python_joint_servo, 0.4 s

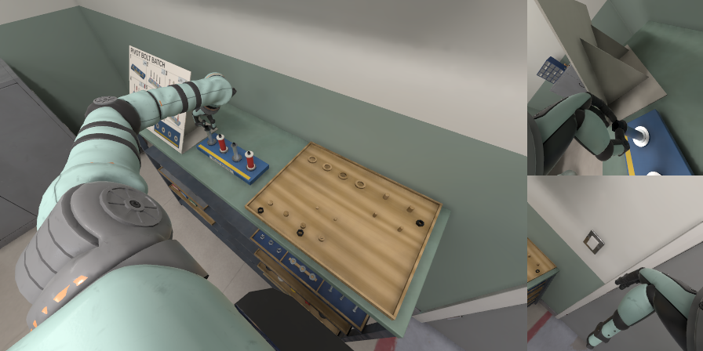R joints 104 99 -51 105 140 -117 75, 405 -350 507, 0 0 -100, 100 0 0, 81, tips 13 -10 103, 18 89 104, 3 90 105. L joints 40 79 -45 72 88 -110 148, 428 638 93, 0 0 -100, 31 -95 0, 7, tips 15 -25 90, 15 -52 91, 5 -36 61. Torso joints 279. Base. Head 40 47. Camera 99 52 581, 45 44 -77, 64 -76 -6
right.servo_j([1.807, 1.729, -0.889, 1.840, 2.440, -2.046, 1.305])
right.gripper.move(0.081)
right.move_thumb(0.013, -0.010, 0.103)
right.move_index(0.018, 0.089, 0.104)
right.move_middle(0.003, 0.090, 0.105)
left.servo_j([0.691, 1.372, -0.778, 1.261, 1.527, -1.916, 2.582])
left.gripper.move(0.007)
left.move_thumb(0.015, -0.025, 0.090)
left.move_index(0.015, -0.052, 0.091)
left.move_middle(0.005, -0.036, 0.061)
torso.move(0.279)
base.move(0.000, 0.000, 0.000)
head.move(0.702, 0.819)

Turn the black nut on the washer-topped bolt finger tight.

right.servo_j([1.808, 1.730, -0.888, 1.842, 2.441, -2.047, 1.307])
left.servo_j([0.526, 1.503, -0.719, 1.440, 1.341, -1.523, 2.144])
left.gripper.move(0.000)
left.move_thumb(0.015, -0.032, 0.088)
left.move_index(0.016, -0.045, 0.089)
left.move_middle(0.005, -0.037, 0.057)
